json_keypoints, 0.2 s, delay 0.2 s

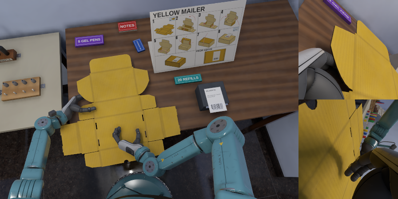R 401 -36 817, 83 -11 -54, 17 98 6, 64, tips 15 7 125, 22 86 126, 4 87 126. L 558 105 826, -5 -99 -11, -93 0 38, 56, tips 15 -12 124, 21 -82 126, 4 -82 125. Base. Camera 209 -88 1736, 33 -7 -94, -17 -99 1
{"right": {"points": [301.2, -22.5, 882.3, 394.0, -77.2, 814.8, 408.2, 5.6, 819.7], "thumb": [15.3, 7.1, 124.6], "index": [21.6, 86.0, 125.6], "middle": [4.2, 86.6, 125.6]}, "left": {"points": [563.3, 223.7, 840.0, 522.8, 104.6, 840.7, 592.8, 104.6, 812.2], "thumb": [15.2, -11.6, 124.4], "index": [21.0, -82.0, 125.6], "middle": [4.4, -82.4, 125.2]}, "base": [0.0, 0.0, 0.000]}

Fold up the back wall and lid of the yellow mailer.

{"right": {"points": [310.3, -22.0, 858.4, 404.1, -76.9, 792.3, 418.3, 6.1, 797.3], "thumb": [15.4, 7.0, 124.6], "index": [21.0, 86.6, 125.5], "middle": [4.2, 86.9, 125.5]}, "left": {"points": [563.4, 223.7, 840.2, 522.8, 104.6, 840.9, 593.1, 104.6, 812.4], "thumb": [14.9, -11.3, 124.5], "index": [21.0, -83.0, 124.6]}}
